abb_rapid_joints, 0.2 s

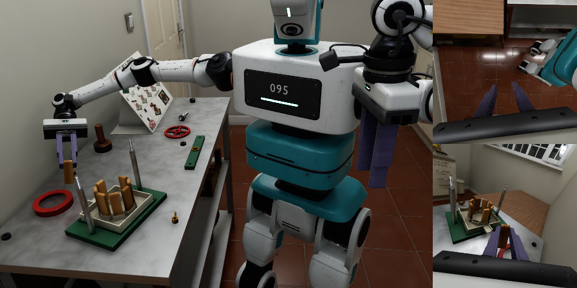R joints 54 83 -73 47 165 -87 -119, 443 -545 134, 50 76 -42, 86 -47 19, 25. L joints 119 64 -76 123 125 -114 19, 294 265 304, 0 0 -100, -77 -64 0, 44. Torso joints 384. Base. Camera 840 403 641, -66 -59 -46, -63 77 -7
T_ROB_R: MoveAbsJ [54.2,83.3,-72.8,47.2,165.0,-87.5,-118.9], vmax, fine, tool0;
T_ROB_R: g_MoveTo 24.8;
T_ROB_L: MoveAbsJ [119.3,63.6,-76.3,123.2,125.5,-114.2,19.2], vmax, fine, tool0;
T_ROB_L: g_MoveTo 43.7;
Set_torso [384.1];
Set_base [0.0,0.0,0.0];

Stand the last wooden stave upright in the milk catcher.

T_ROB_R: MoveAbsJ [40.7,81.8,-57.5,44.4,165.0,-90.8,-116.1], vmax, fine, tool0;
T_ROB_R: g_MoveTo 14.8;
